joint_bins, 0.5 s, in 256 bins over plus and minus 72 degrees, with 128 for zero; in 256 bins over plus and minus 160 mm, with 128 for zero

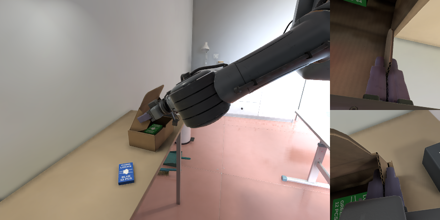R joints 35 22 -63 90 22 -58 50, 654 -82 153, 86 -1 -52, -4 -100 -5, 7. L joints 59 33 -91 94 0 -65 96, 646 116 153, 85 7 -52, -11 99 -5, 7. Torso joints 465. Base. Camera 203 738 478, 43 -83 -35, -89 -45 -2

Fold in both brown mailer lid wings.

129 129 94 113 179 164 115 0 140 109 61 109 226 129 95 0 127 128 128 128
